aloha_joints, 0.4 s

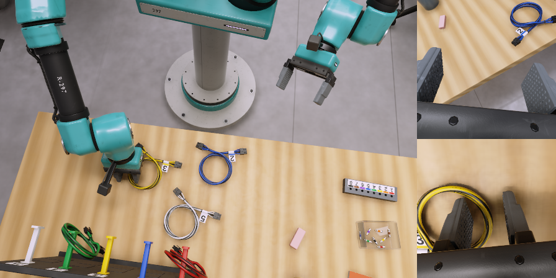R joints -6 58 80 142 -30 24, 739 -60 18, 33 6 -94, 17 -98 0, 38. L joints 33 12 139 126 39 -21, 461 333 188, 87 -22 -45, -40 -83 -38, 94. Camera 861 198 868, -31 -7 -95, -24 97 0
[0.577, 0.215, 2.420, 2.195, 0.686, -0.360, 1.00, -0.106, 1.010, 1.389, 2.485, -0.519, 0.412, 0.40]

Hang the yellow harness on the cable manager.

[0.577, 0.215, 2.420, 2.195, 0.686, -0.360, 1.00, -0.105, 1.011, 1.390, 2.482, -0.516, 0.415, 0.00]
